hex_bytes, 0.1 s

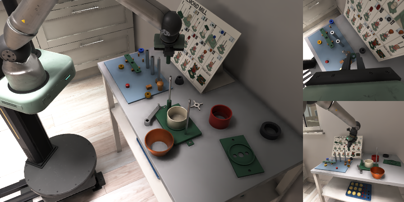R 63 619 891, 3 87 50, 100 0 -7, 16. Camera 806, -1 71 71, 100 1 0

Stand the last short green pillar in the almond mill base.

7408506ED7EB800820FFF
